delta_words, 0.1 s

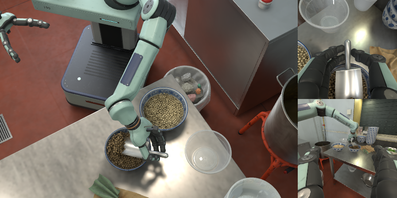R -477 1253 933, 84 7 -54, -54 3 -84, 152, tips 0 -92 177, 15 90 178, -15 90 178. L 30 1424 525, 48 82 -30, -27 -18 -94, 13, tips 0 20 176, 15 -16 178, -15 -15 178. Camera 1547, 0 88 47, 100 0 0

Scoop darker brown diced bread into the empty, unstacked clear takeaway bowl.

R right 0 L right 7 up 1 away 2 tipaway 2 ccw 1 tipleft 8 close 13t500476489i500520492m500519492
